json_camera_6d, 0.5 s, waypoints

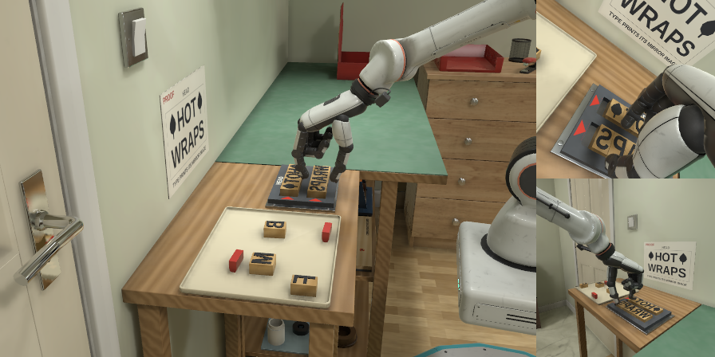R 116 -14 1195, -3 92 40, -98 -11 18, 26, tips 22 33 177, 22 100 178, 9 62 105, -14 57 94, -30 56 84. Base. Camera 1320, -1 -92 -39
{"arm": {"position": [0.116, -0.014, 1.195], "rotation": [-0.205, 0.386, -0.900, -0.978, -0.108, 0.176], "gripper": 0.026, "thumb": [0.022, 0.033, 0.177], "index": [0.022, 0.100, 0.178], "middle": [0.009, 0.062, 0.105], "ring": [-0.014, 0.057, 0.094], "little": [-0.030, 0.056, 0.084]}, "base": [0.000, 0.000, 0.000]}

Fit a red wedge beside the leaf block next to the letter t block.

{"arm": {"position": [0.115, -0.014, 1.191], "rotation": [-0.187, 0.384, -0.904, -0.982, -0.099, 0.162], "gripper": 0.027, "thumb": [0.022, 0.033, 0.177], "index": [0.022, 0.101, 0.178], "middle": [0.009, 0.061, 0.106], "ring": [-0.014, 0.057, 0.094], "little": [-0.031, 0.055, 0.085]}, "base": [0.000, 0.000, 0.000]}
